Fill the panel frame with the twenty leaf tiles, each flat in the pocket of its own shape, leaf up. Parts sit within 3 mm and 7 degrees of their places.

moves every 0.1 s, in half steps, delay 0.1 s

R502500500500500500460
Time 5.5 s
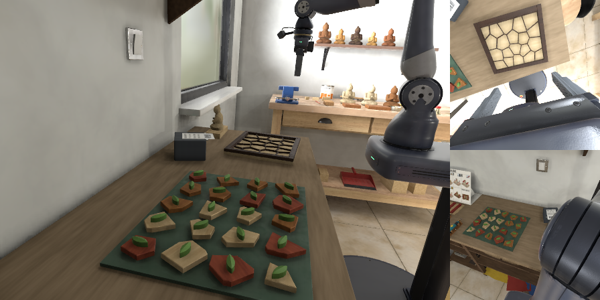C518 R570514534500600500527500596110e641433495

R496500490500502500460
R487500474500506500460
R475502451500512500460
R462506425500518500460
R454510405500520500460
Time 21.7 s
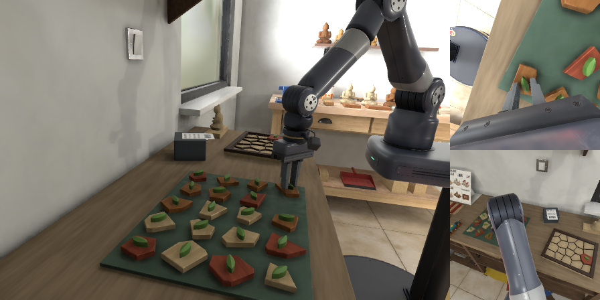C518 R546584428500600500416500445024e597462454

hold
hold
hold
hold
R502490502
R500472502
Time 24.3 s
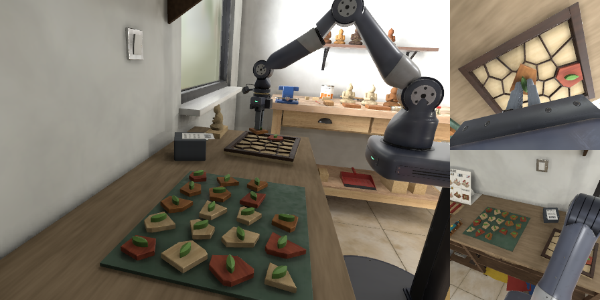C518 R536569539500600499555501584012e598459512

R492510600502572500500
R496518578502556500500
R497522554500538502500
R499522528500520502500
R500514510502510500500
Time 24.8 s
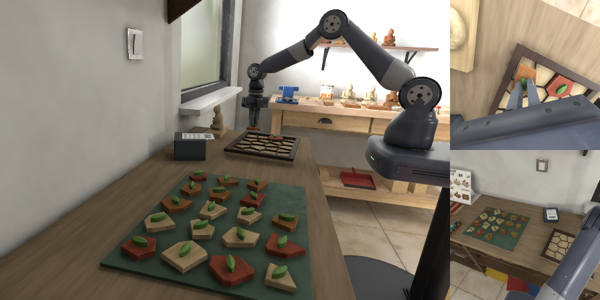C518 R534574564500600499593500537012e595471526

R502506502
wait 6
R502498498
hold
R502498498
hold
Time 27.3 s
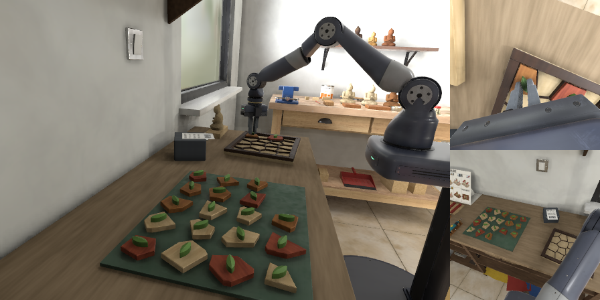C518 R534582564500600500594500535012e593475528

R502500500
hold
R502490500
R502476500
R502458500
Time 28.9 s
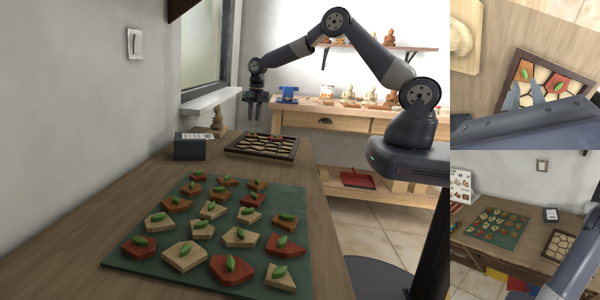C518 R534567564500600500594500535024e597467525

B500529500
B500538500
B500546500
B501553500
B501559500
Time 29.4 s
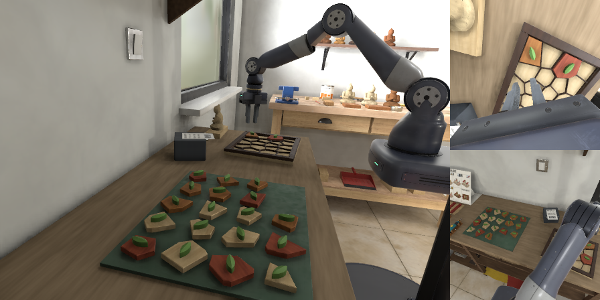C518 R529567548500600500594500535024e592467508

B500563500
B500566500
B500568500
B500567500
B501567500
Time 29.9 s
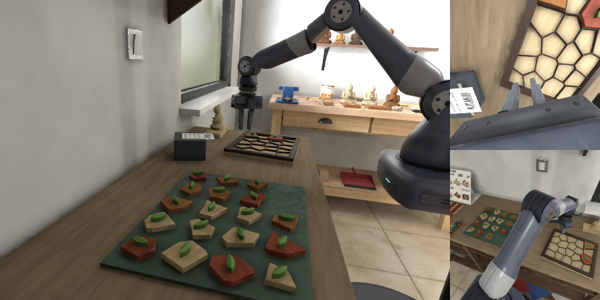C518 R519567514500600500594500535024e583467475

B501564500
B500558500
B500552500
B500545500
B500537499
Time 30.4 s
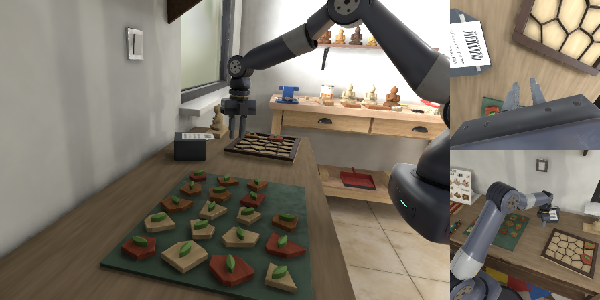C518 R509566480500600500594500535024e572467438

B500528499
B500518500
B500508501
hold
hold
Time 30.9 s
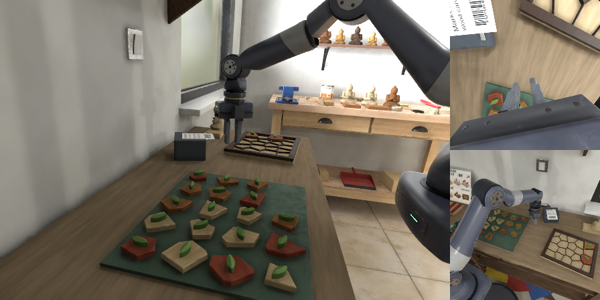C518 R506567469500600500594500535024e570467430

hold
hold
R496498484500490500500
R487498464500478500500
R474498435500462500500
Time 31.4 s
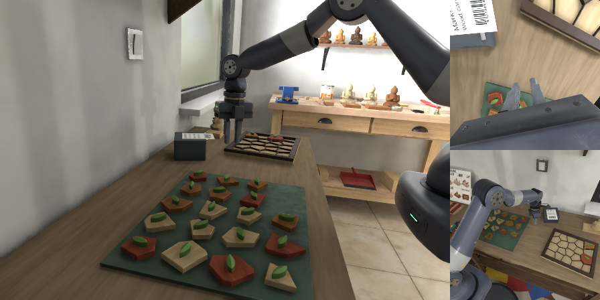C518 R506567467500600500592500540024e569467428

R464498413500448500500
R456498397500438500500
R456498393500436500500
R455498391500434500500
R453498391500434502500
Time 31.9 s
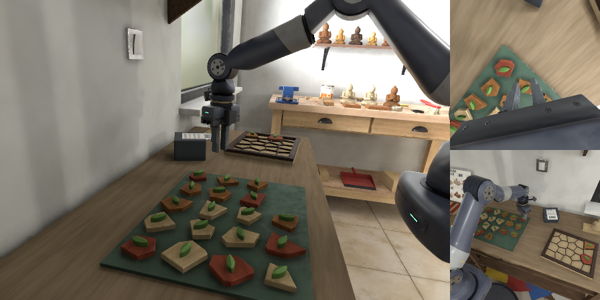C518 R496567445500600500564500577024e564466418

R453498391500434502500
R455498391500434500500
R455498389500432500500
R453500391498434500500
R454498393498434500500
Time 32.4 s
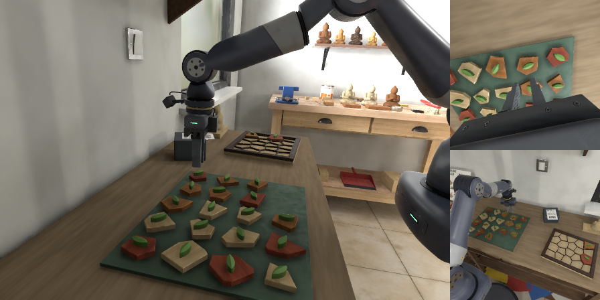C518 R483567415500600501505499600024e558469403

R456502393500434500500
R460510399500438500500
R462520409500446500500
R472532435500460502500
R483538458498474502500
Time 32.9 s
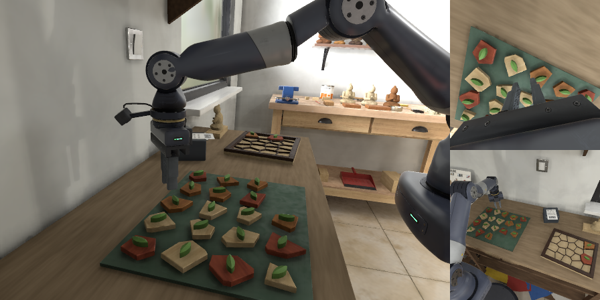C518 R470569386500600501449500586024e550481389

R491532478498486500500
R498524492500494500500
R502512498
hold
R502498502
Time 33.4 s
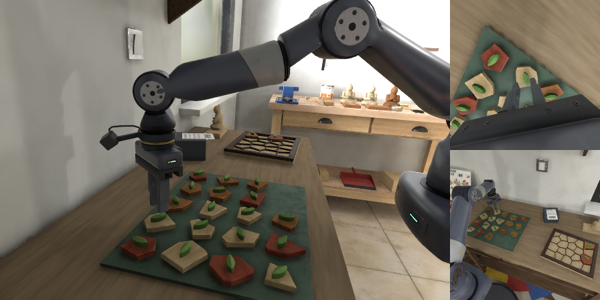C518 R468577380500600501438500578024e547488385

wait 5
R502498502
R502498504
hold
hold
hold
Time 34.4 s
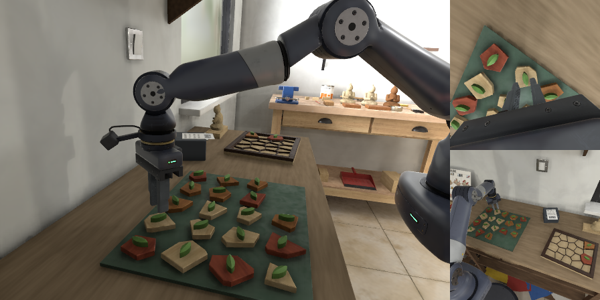C518 R468577380500600500438500578024e547488386

R502506502500506500500
R500516504498514500500
R500524504498512500500
R500524502
R502518500
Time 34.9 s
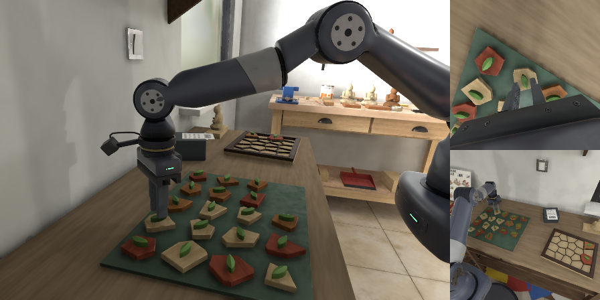C518 R467582381500600500443500582024e546491386

R502510500
hold
hold
R502498502
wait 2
R502498502500502500476
hold
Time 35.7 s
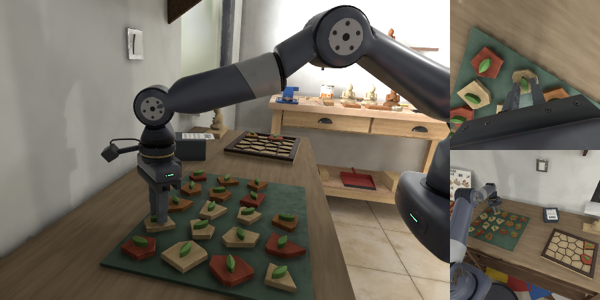C518 R467583381500600500444500583021e545492386

hold
hold
R502494500
R502480500
R504460506
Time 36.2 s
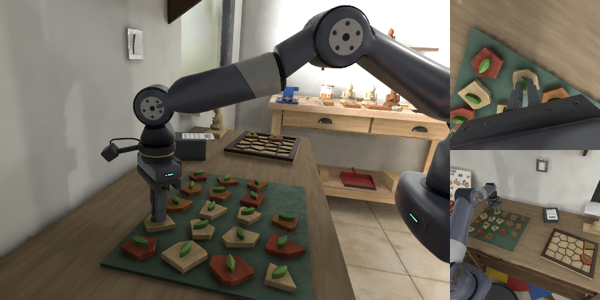C518 R467582381500600500444500583012e546491386

R519440528500504502500
R537432553500510500500
R556448579500514500500
R566476592500516500500
R568492600500518500500
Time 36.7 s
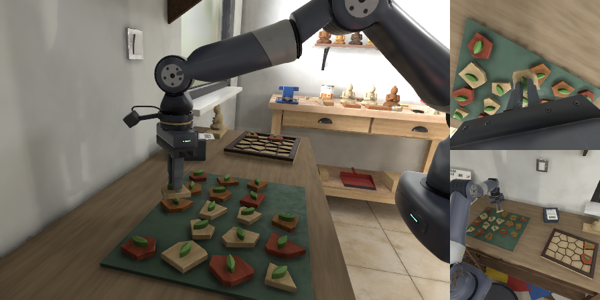C518 R478569396499600500452500588012e554473394

R570496602500518498500
R570498604500518498500
R570498604500520500500
R570498600502518500500
R570498602502518500500
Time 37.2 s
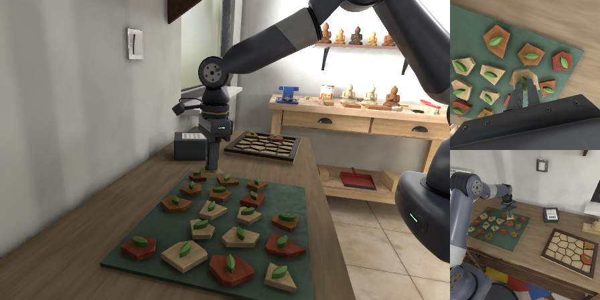C518 R495569422499600499467500594012e562464405

R568498602500518500500
R570498602500520498500
R570498602500520498500
R570500600500518500500
R570498602502518500500
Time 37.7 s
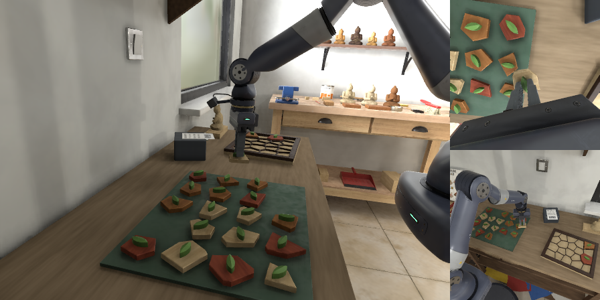C518 R513569450500600499484501599012e572458419

R568498600502518500500
R568498600500518500500
R570500600500518500500
R570500602502518500500
R568498602502520498500
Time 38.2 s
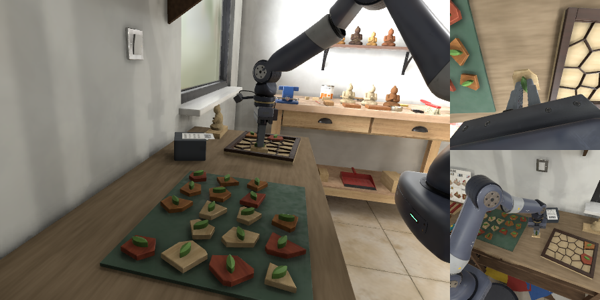C518 R532569478499600499501501600012e582458433

R568498600500520498500
R570500600500518500500
R570498600502518500500
R568500598502518500500
R564502595502518500500
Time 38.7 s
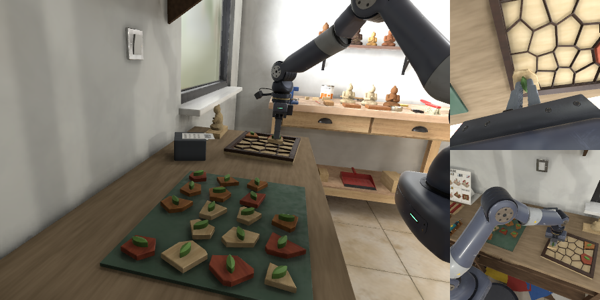C518 R551569506500600500519500598012e591463447

R560506587500516500500
R550512571500512500500
R537520553502510500500
R523522531
R510520514502504500500
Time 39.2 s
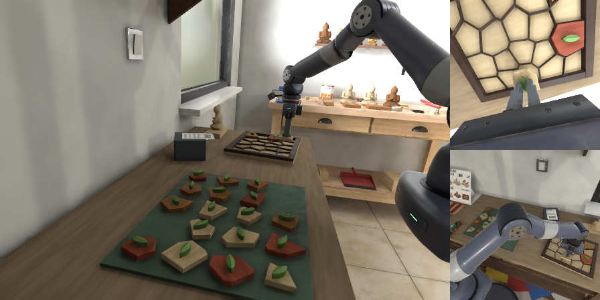C518 R564573525499600500531500595012e597472459

R504512504500502500500
hold
hold
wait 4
R500498496
hold
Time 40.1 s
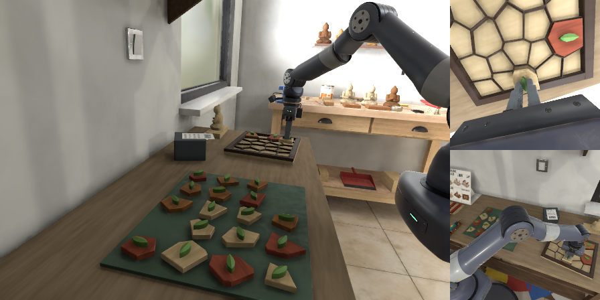C518 R565575526499600500532500595012e597474461

hold
hold
R500508498
R500520498500502500500
R500526498
R502524498
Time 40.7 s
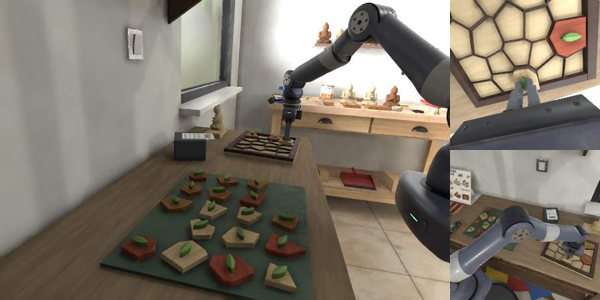C518 R564577526499600500533500594012e597475461

R502518498
R502510498
R500504498
hold
hold
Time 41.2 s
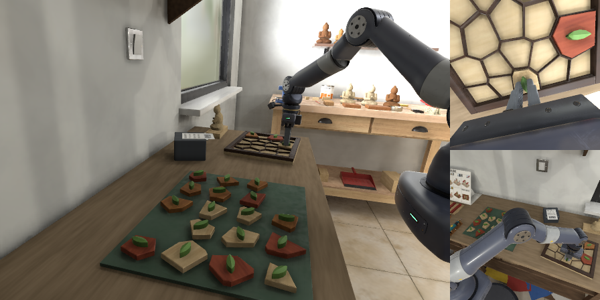C518 R564582526500600500533500594012e596477463

hold
hold
R500500498500500500512
hold
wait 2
R502486498
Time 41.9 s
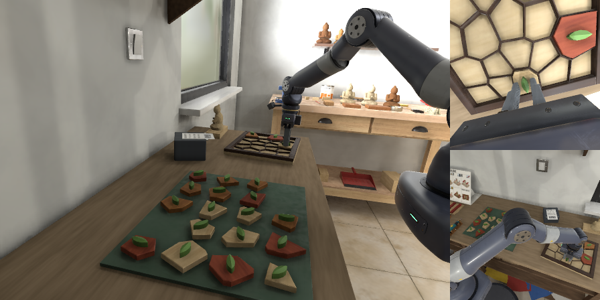C518 R564582526500600500533500594024e596478463

R502468496
R491454474500494500500
R473448439500484500500
R456460407500476500500
R447478389500472500500
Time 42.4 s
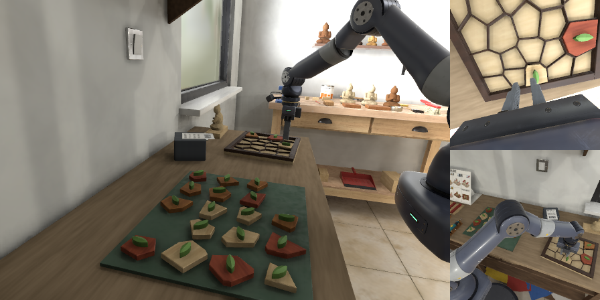C518 R559572514500600500523500597024e595466454

R447494383500472500500
R447498381500472500500
R447498383500472500500
R445498383500470500500
R447498385498470500500
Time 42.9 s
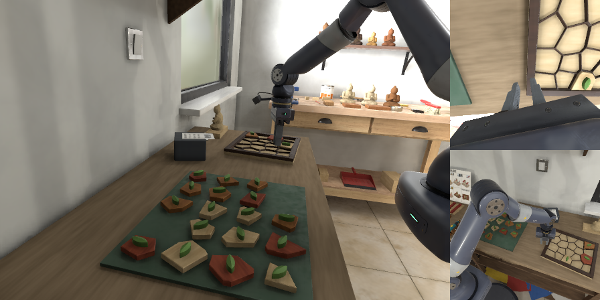C518 R545571486500600501499499600024e589458440

R447498385498470500500
R447498383498472500500
R447498383500472500500
R447498383500470502500
R447500385498470502500
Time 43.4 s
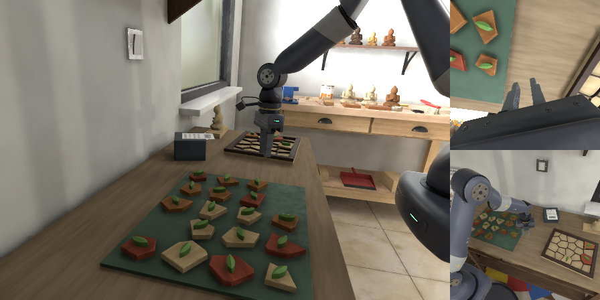C518 R530571454500600501471499596024e582453424

R445500385498472500500
R445498385498472500500
R447498385500470500500
R447498385500470500500
R447500383498472502500
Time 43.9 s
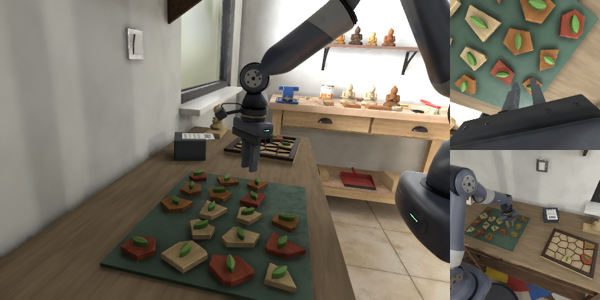C518 R516571422500600501446499584024e574453408

R447500383498472502500
R447498385498470500500
R447498385498470500500
R447498385500472500500
R447500385500472500500
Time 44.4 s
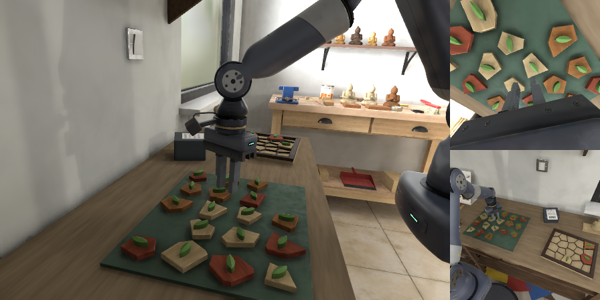C518 R501571390500600500425500566024e566458392

R447500387498472502500
R450502393498472502500
R458508405498476500500
R466516425498480500500
R477522449500486502500
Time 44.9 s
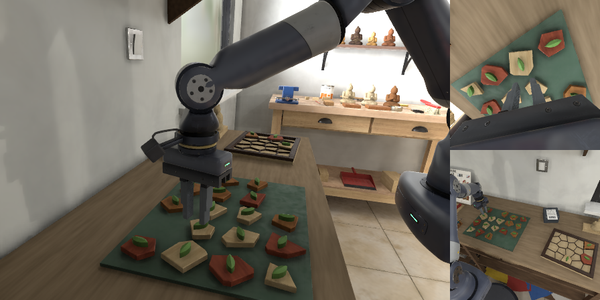C518 R486573359501600500410500544024e557471375

R489522472500492502500
R496516488
hold
hold
hold
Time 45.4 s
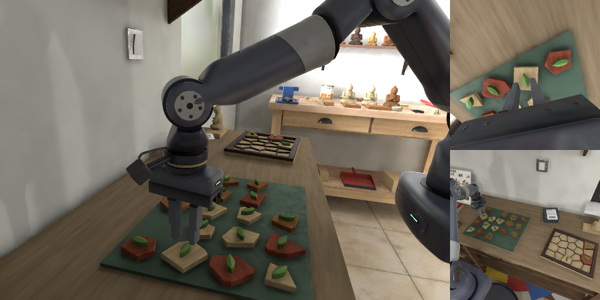C518 R484577355500600500409500540024e555475373

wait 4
R504498504
hold
hold
R502498502
hold
R502500502
R502506502
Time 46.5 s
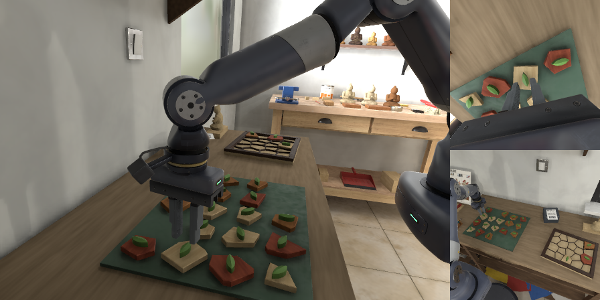C518 R484577356500600500409500540024e555475373

R502516504
R502522504
R502522502
R502516502
R502510502
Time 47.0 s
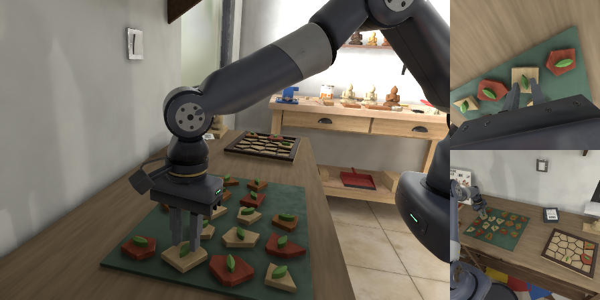C518 R484582356500600500409500540024e554478373

hold
R502500500
hold
hold
hold
R502498502500500500476
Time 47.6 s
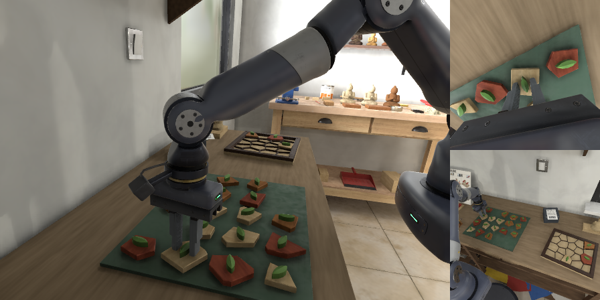C518 R484583356500600500409500540024e553478373

hold
hold
hold
hold
hold
R502488500
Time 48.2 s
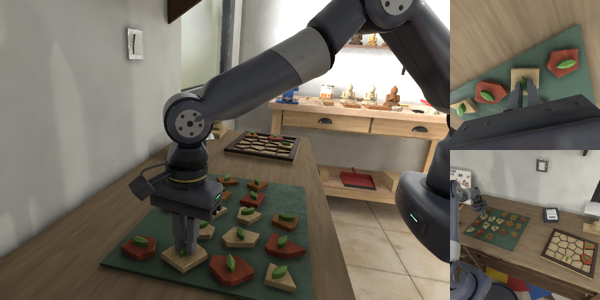C518 R484583356500600500409500540012e553478373

R502470500
R508450516
R519434544498498500500
R532438575498494500500
R540462599500492500500
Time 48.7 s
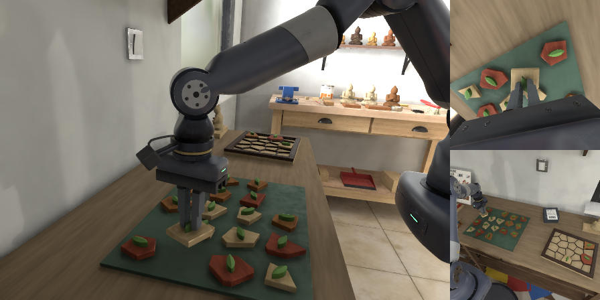C518 R488571365500600499408500539012e559468378

R545484611502492500500
R547496613502494498500
R547498615500494498500
R547498615500492500500
R547498615500492500500
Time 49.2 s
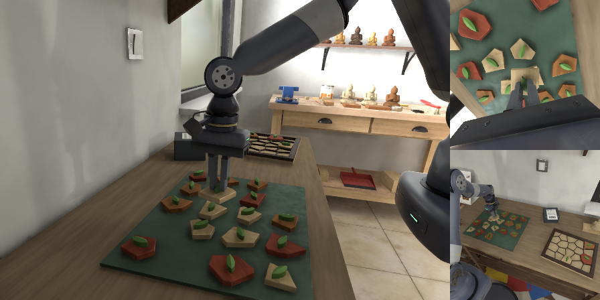C518 R498569392500600499406500533012e565459391

R549498615502492500500
R547498613502492500500
R547498613500492500500
R547498615500492500500
R547498613502492500500
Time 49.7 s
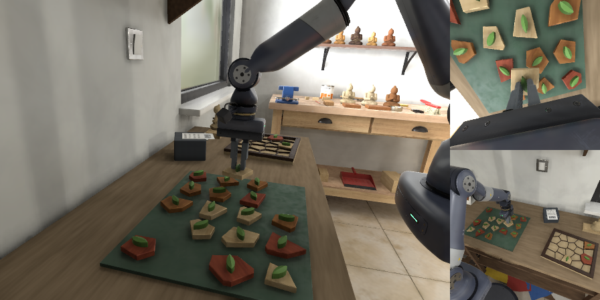C518 R511569424500600499403500525012e572455406

R547498611502494500500
R547498613500494500500
R545498613500492500500
R547500613502492500500
R547500613502492500500
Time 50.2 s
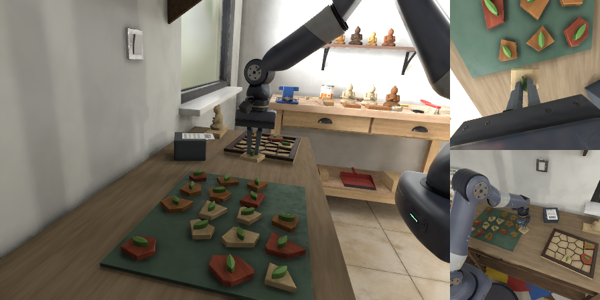C518 R524569458500600499402500518012e579455424

R547500613502492500500
R545498613502492500500
R547498613500494500500
R545500609500494500500
R542504603502492500500
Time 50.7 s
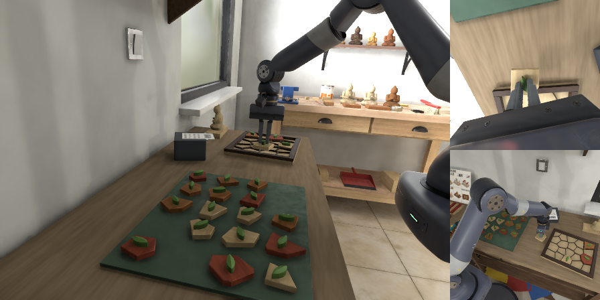C518 R535569486500600499401500512012e583459437

R538510589502494500500
R530518569502496500500
R519522548
R511520524500498500500
R504514510
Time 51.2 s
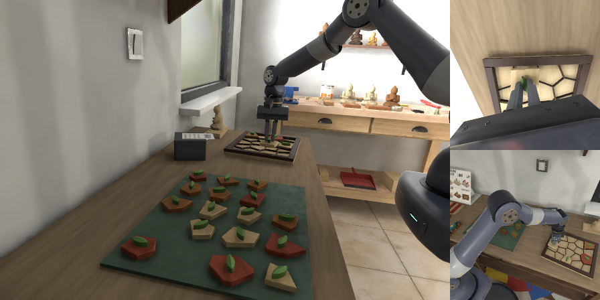C518 R543574505500600500400500507012e587468449

hold
hold
R502498498
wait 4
R500498498
R500498496
hold
